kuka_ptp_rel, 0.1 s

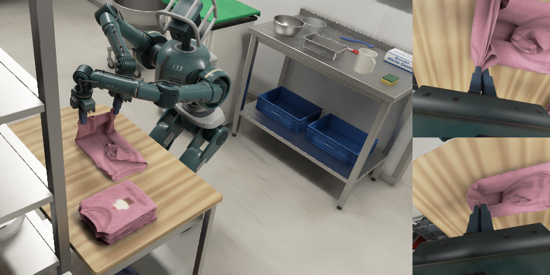R joints 131 2 -114 93 121 -74 83, 416 37 934, 18 -8 -98, 10 99 -6, 3. L joints 106 8 -95 57 108 -92 -136, 558 23 929, -1 -9 -100, 9 99 -9, 4. Torso joints 244. Base. Camera 1248 1251 1892, -62 -53 -58, -72 68 14

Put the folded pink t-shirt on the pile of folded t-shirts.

R: PTP_REL {A1 -0.11, A2 0.01, A3 -0.05, A4 -0.11, A5 -0.01, A6 0.00, A7 -0.12}
R: GRIP(0.0)
L: PTP_REL {A1 -0.08, A2 -0.16, A3 -0.03, A4 -0.33, A5 -0.01, A6 -0.03, A7 -0.17}
L: GRIP(0.4)
SET_base({forward -0.1, left 16.6, turn_left -0.06})
